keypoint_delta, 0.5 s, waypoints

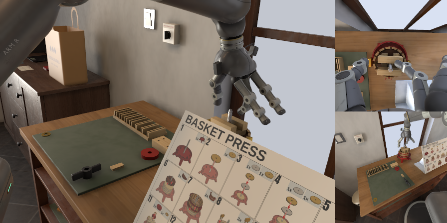R 205 304 806, 19 98 11, 59 -3 -81, 69, tips 0 -74 176, 30 127 155, 0 19 178, -30 126 156. Base. Camera 1316, 1 38 93, 100 -3 0

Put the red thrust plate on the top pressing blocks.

R464472508496501492490502499t500500500i500499500m500497500r500500500 B500500500
